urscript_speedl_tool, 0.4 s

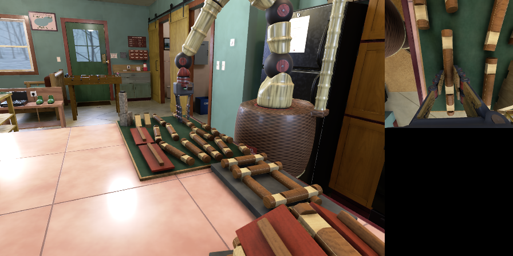R -41 297 1118, 0 100 0, -91 0 -41, 25. Camera 331, 0 30 95, 100 -1 0

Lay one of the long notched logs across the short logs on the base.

speedl(in_tool([0.043, 0.007, -0.087, 0.00, 0.00, 0.00]), a=5)
rq_move(255)
